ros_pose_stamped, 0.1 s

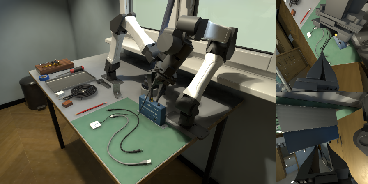R 147 180 103, 79 50 -35, -53 85 1, 28. L 181 209 199, 37 -35 -86, -57 64 -51, 0. Camera 623 645 513, -56 -67 -49, -77 64 -1
right_pose: {position: {x: 0.1470, y: 0.1801, z: 0.1025}, orientation: {x: -0.222, y: 0.790, z: 0.163, w: 0.548}}
right_gripper: {position: 0.0284}
left_pose: {position: {x: 0.1808, y: 0.2087, z: 0.1988}, orientation: {x: -0.348, y: 0.899, z: -0.242, w: 0.114}}
left_gripper: {position: 0.0000}

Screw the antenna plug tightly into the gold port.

right_pose: {position: {x: 0.1425, y: 0.1781, z: 0.1027}, orientation: {x: -0.298, y: 0.769, z: 0.212, w: 0.524}}
right_gripper: {position: 0.0283}
left_pose: {position: {x: 0.1809, y: 0.2087, z: 0.1989}, orientation: {x: -0.347, y: 0.899, z: -0.242, w: 0.116}}
